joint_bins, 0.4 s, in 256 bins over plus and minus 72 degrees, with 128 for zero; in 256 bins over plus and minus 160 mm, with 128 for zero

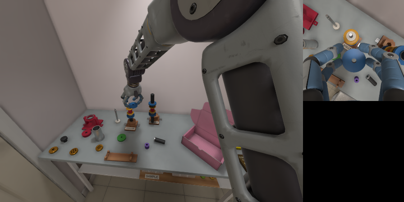R joints -34 26 94 0 37 90, 848 369 1019, 31 22 -92, 56 -83 0, 29, tips 19 -27 146, 18 18 145, -18 34 147, -18 -33 147. Torso joints 366. Base. Camera 317 198 1360, 85 8 -52, 9 -100 0

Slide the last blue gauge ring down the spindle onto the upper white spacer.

127 134 118 127 136 129 57 128 128 128 128 128 128 128 128 128 128 128 128 128 128 128 128
